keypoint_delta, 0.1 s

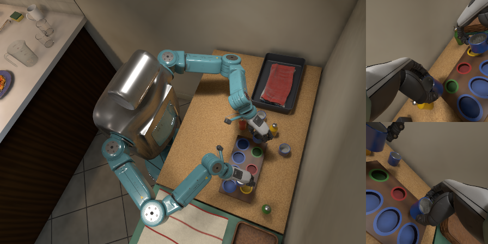R 36 1079 233, 3 100 -1, 94 -3 -33, 42, tips 15 16 124, 21 74 125, 4 72 125. L 126 1029 412, 3 100 -2, -77 3 64, 42, tips 16 -17 124, 22 -74 125, 4 -74 125. Base. Camera 1984, -19 88 44, 98 21 0

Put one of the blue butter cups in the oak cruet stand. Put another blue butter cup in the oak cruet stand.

R481501497513499497485500506t501514498i499491498m501495499 L472511501511500492487501510t500488498i500508499m500505499
